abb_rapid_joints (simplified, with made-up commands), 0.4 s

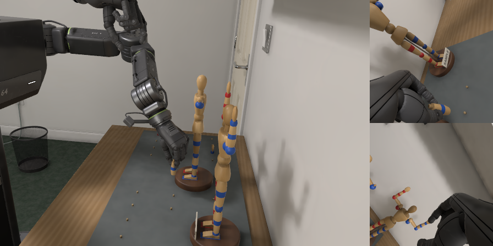R joints 145 46 -116 113 76 -64 54, 539 -170 455, 38 -18 -91, 91 25 33, 18, tips 13 18 105, 13 61 105, 5 36 62, -9 34 55, -18 33 50. L joints 92 15 -109 83 57 -50 51, 603 -21 116, 10 14 -98, -85 53 -1, 2, tips 13 -27 105, 13 -48 106, 5 -37 56, -8 -35 50, -18 -34 45. Torso joints 675. Base. Camera 769 -742 538, -18 91 -38, 97 22 6
T_ROB_R: MoveAbsJ [145.2,45.6,-116.5,113.3,75.9,-64.4,53.5], v10, fine, tool0;
T_ROB_R: g_MoveTo 17.9;
T_ROB_R: Set_thumb [12.6,18.0,104.7];
T_ROB_R: Set_index [12.9,60.8,105.4];
T_ROB_R: Set_middle [5.4,36.3,62.2];
T_ROB_R: Set_ring [-8.5,34.0,55.3];
T_ROB_R: Set_little [-17.9,32.8,49.9];
T_ROB_L: MoveAbsJ [92.1,14.7,-109.0,83.1,57.3,-50.3,50.5], v10, fine, tool0;
T_ROB_L: g_MoveTo 2.4;
T_ROB_L: Set_thumb [12.8,-27.5,104.7];
T_ROB_L: Set_index [13.2,-48.0,106.0];
T_ROB_L: Set_middle [5.2,-37.0,55.9];
T_ROB_L: Set_ring [-8.0,-34.7,49.6];
T_ROB_L: Set_little [-17.7,-33.5,44.8];
Set_torso [675.4];
Set_base [0.0,0.0,0.0];

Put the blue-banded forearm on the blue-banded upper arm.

T_ROB_R: MoveAbsJ [145.5,45.4,-116.2,112.5,76.7,-64.6,52.8], v10, fine, tool0;
T_ROB_R: g_MoveTo 18.2;
T_ROB_R: Set_thumb [12.8,18.0,104.7];
T_ROB_R: Set_index [12.8,60.8,105.4];
T_ROB_R: Set_middle [5.4,36.3,62.0];
T_ROB_R: Set_little [-17.3,32.8,49.3];
T_ROB_L: MoveAbsJ [105.2,18.5,-103.9,88.6,71.9,-58.3,43.4], v300, fine, tool0;
T_ROB_L: g_MoveTo 0.1;
T_ROB_L: Set_thumb [13.7,-36.2,102.2];
T_ROB_L: Set_index [14.4,-39.2,103.1];
T_ROB_L: Set_middle [5.2,-36.9,55.6];
T_ROB_L: Set_ring [-8.0,-34.8,49.5];
T_ROB_L: Set_little [-17.2,-33.6,45.5];
Set_torso [670.5];
